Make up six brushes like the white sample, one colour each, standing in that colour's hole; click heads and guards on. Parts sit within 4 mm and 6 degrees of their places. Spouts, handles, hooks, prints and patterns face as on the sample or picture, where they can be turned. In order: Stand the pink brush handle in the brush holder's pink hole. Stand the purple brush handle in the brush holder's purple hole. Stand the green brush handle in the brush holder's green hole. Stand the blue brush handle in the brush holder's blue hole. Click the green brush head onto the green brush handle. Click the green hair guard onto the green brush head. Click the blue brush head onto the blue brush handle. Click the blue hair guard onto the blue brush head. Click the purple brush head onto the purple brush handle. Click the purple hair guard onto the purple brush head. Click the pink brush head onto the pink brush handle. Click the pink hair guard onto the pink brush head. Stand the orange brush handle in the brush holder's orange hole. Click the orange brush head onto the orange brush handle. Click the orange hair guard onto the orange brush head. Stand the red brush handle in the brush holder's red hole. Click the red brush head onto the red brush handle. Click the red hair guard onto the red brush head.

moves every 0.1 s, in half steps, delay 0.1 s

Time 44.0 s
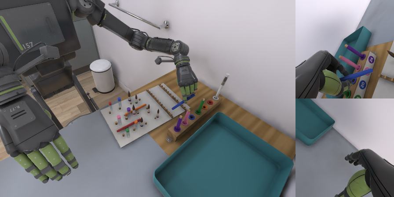C547 R450583289499600501570501429096t515488623i521606624m504606625r487607622l472604602e366565284 L542616359525589461511537592001t515465624i516441625m507455563r490458556l478459551e487596455

L500482491497518468500
L500484491499518467500
L504486489499518467500
L505488487500518469500
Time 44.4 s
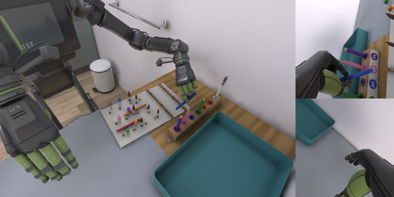C547 R450583289499600501570501429096t515488623i521606624m504606625r487607622l472604602e366565284 L543613357539581456530533589001t515465624i516441625m507455563r490458556l478459551e487596455

L506492486500518469500
L506494486500518469500
L507492483499518467500
L507492483499518467500
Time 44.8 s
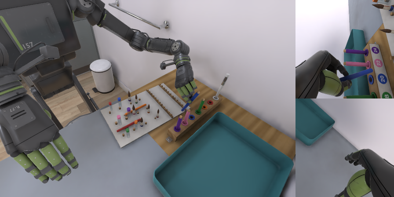C547 R450583289499600501570501429096t515488623i521606624m504606625r487607622l472604602e366565284 L545611354551570450549524584001t515465624i516441625m507455563r490458556l478459551e488597452

L508494485500518469500
L506496486500518469500
L505498488500514473500
L505502491499510480500
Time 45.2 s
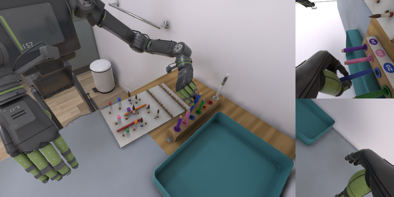C547 R450583289499600501570501429096t515488623i521606624m504606625r487607622l472604602e366565284 L548609349560554441567508574001t515465624i516441625m507455563r490458556l478459551e489597449

L502508495500508487500
L499512498501504493500
hold
hold
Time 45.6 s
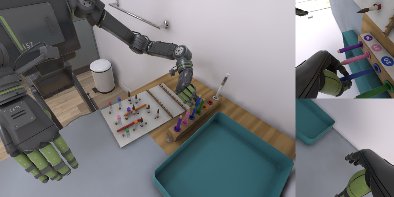C547 R450583289499600501570501429096t515488623i521606624m504606625r487607622l472604602e366565284 L549611347562548437571500570001t515465624i516441625m507455563r490458556l478459551e488598447

L498498501
hold
hold
L498500501497500504500
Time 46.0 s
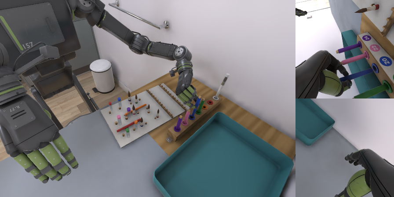C547 R450583289499600501570501429096t515488623i521606624m504606625r487607622l472604602e366565284 L549612347562548437571500570001t515465624i516441625m507455563r490458556l478459551e488598447

L499504503496500506500
L499508503
L498508501
L497508499
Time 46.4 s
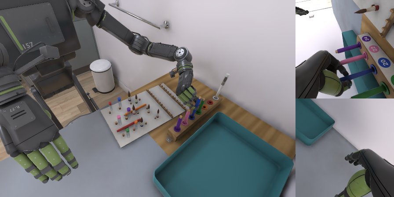C547 R450583289499600501570501429096t515488623i521606624m504606625r487607622l472604602e366565284 L549613348560549437571503570001t515465624i516441625m507455563r490458556l478459551e488599447

L497506499
L496506502
L496508502
L498508501
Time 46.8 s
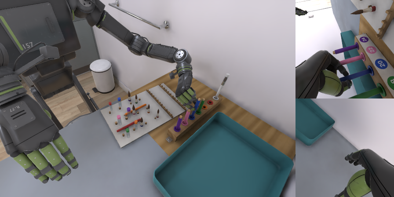C547 R450583289499600501570501429096t515488623i521606624m504606625r487607622l472604602e366565284 L549615348560549437571503570001t515465624i516441625m507455563r490458556l478459551e487599446

L498508501
L498508501
L497506499
L497506499
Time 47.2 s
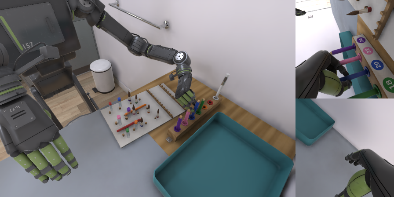C547 R450583289499600501570501429096t515488623i521606624m504606625r487607622l472604602e366565284 L549618348560549437571503570001t515465624i516441625m507455563r490458556l478459551e486600446

L496508500
L496508502
L498508501
L498508501
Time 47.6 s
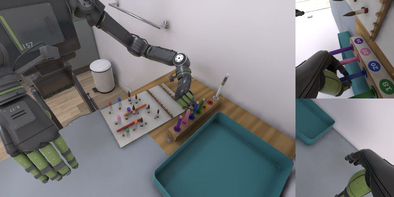C547 R450583289499600501570501429096t515488623i521606624m504606625r487607622l472604602e366565284 L549620348560549437571503570001t515465624i516441625m507455563r490458556l478459551e486601446

L498508501
L498506501
L497506499t501492497i501508497r500499500
L496504500t500497499i500503499r500499500
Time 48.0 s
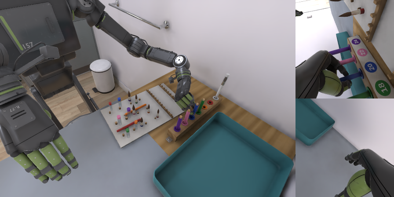C547 R450583289499600501570501429096t515488623i521606624m504606625r487607622l472604602e366565284 L549622348560549437571503570001t515465624i516441625m507455563r490458556l478459551e485602445

L496502502t500501500i500499500r500501500
Lt500503500i500497500r500501500
Lt500505500i500495500
Lt500507500i499493500m500501505r500501504l500501501
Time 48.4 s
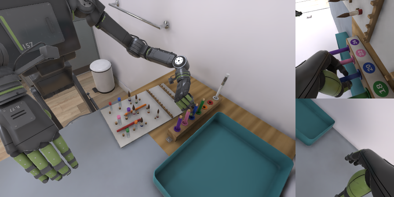C547 R450583289499600501570501429096t515488623i521606624m504606625r487607622l472604602e366565284 L549623348560549437571503570005t515467624i516439625m507455562r490458556l478459551e485602445

Lt500505500i499495500m500501504l501502505
Lt500502500i499498500m500501508r500501507l500501504
Lm500500505l501501506
L492490506r500500504
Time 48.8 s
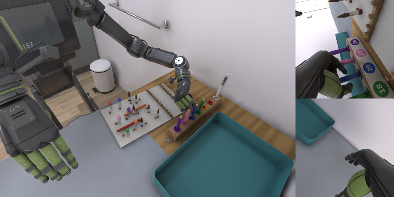C547 R450583289499600501570501429096t515488623i521606624m504606625r487607622l472604602e366565284 L549623348560549437571503570012t515472624i515433625m507457569r490460562l478460555e485602445

L485484514m500500502r500500502l501500504
L469480524503498505500m500500502r500500502l500500502
L458478528505496511500
L457480526507492519500m499500502
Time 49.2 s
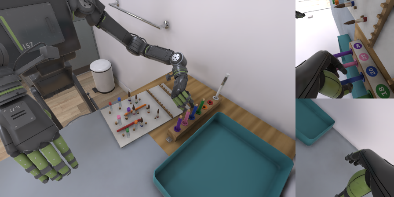C547 R450583289499600501570501429096t515488623i521606624m504606625r487607622l472604602e366565284 L545620352559551438570504571012t515472624i515433625m507457572r490460565l479461559e484602450

L461486521510490529500
L463490516511488532500m500500502e512478523
L467490514513488531500
L467490514513488531500
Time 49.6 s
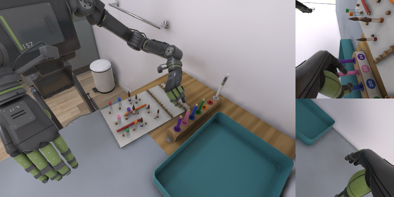C547 R450583289499600501570501429096t515488623i521606624m504606625r487607622l472604602e366565284 L536618356552568448562512577012t515472624i515434625m506457574r490460566l478461559e485598458

L466492517511486532500
L465492515511486532500
L465492515513488531500
L467492514513488531500
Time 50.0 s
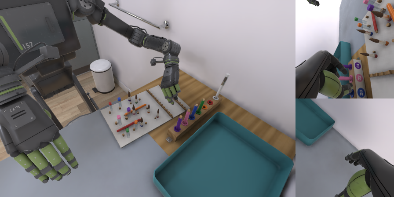C547 R450583289499600501570501429096t515488623i521606624m504606625r487607622l472604602e366565284 L529618360538583459551518584012t515472624i515434625m507457574r490460566l478461559e486595461

L467494514511488532500
L467494514511488532500
L467494514511486532500
L467494514513486531500
